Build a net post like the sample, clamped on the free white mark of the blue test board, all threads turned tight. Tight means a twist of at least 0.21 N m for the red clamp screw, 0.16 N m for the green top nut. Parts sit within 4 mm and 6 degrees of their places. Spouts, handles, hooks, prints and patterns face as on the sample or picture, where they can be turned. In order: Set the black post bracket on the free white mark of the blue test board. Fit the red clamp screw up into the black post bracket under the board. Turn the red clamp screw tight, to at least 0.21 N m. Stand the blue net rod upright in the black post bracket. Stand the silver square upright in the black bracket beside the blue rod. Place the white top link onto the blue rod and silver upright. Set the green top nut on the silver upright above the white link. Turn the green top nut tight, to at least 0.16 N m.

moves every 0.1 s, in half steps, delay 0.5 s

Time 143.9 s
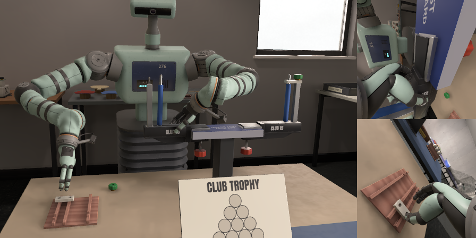C513 R415607494483599496520500402036t513515604i517564605m503564605e361550565 L498569521435575488518500402034t512487604i517441605m504440605e564533565

hold
R502500501
hold
Lt503465489i500522492
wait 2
R501506503
R499514502
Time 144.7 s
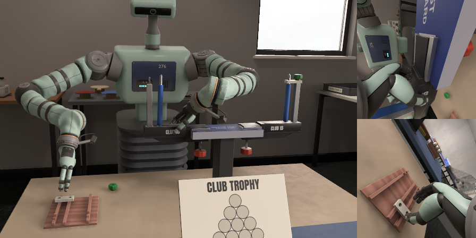C513 R415607494483598497519500402036t513515604i517564605m503564605e361550565 L498569521435575488518500402034t512487604i517441605m504440605e564533565

R499526502
R499536502t500504500i500498500m500497500
R499536502m500499500
R499530504t500508499i500496499m500498499
R499520502t500501500i501500500m500499500
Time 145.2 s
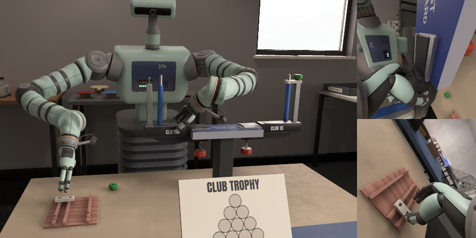C513 R415609494483598497519500402036t513515604i517564605m503564605e361551565 L497569521435575488518500402034t513487605i519441605m504440605e564533565

R501510503t500503500i500498500m500498500
R501504503t500500501i500500501
Rt500503500i500496500m500495500
Rt500504500i500496500
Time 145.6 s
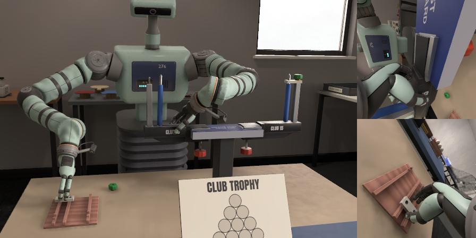C513 R414616493483598497519500402030t513519604i517561605m503562605e363555566 L497569521435575488518500402034t513487605i519441605m504440605e564533565

R501500503500502500500t500505500i500495500m500495500
Ri500495500m500495500
Rt500499500i500495500m500495500
Rt500503499i500498500m500499500
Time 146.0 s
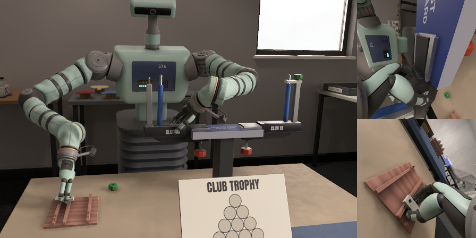C513 R414617493483598497519500402026t513521605i518560605m503560605e363556566 L497569521435575488518500402034t513487605i519441605m504440605e564533565

Rt501509497i500497499m500500499
Rt501512497i500497499m500500499
Ri500496498
R501496503i500494498m501496499
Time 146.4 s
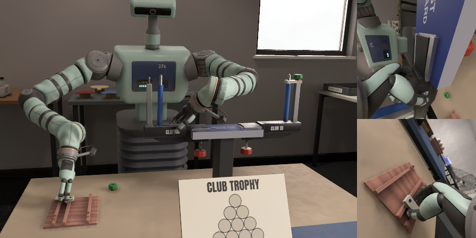C513 R414617493483598497519500402019t513523605i518555606m503555605e363556566 L497569521435575488518500402034t513487605i519441605m504440605e564533565

R501492503
R502484501
R502474501
R503464503
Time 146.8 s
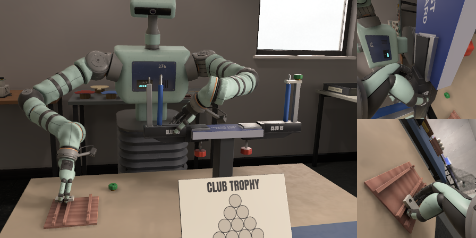C513 R414617494483598497519500402018t513525604i518556605m503556605e363556566 L497569521435575488518500402034t513487605i519441605m504440605e564533565

R503458503
R501466503
R501478503 Lt504465489
R501488503
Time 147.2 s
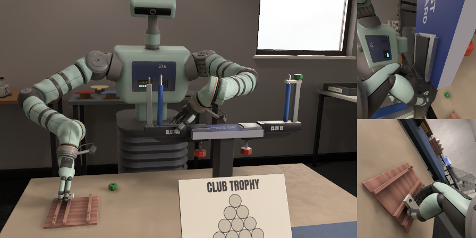C513 R414614493483598497518500402018t513525604i518556605m504556605e362554566 L497569521435575488518500402034t513487605i519441605m504440605e564533565

hold
hold
hold
R509490503
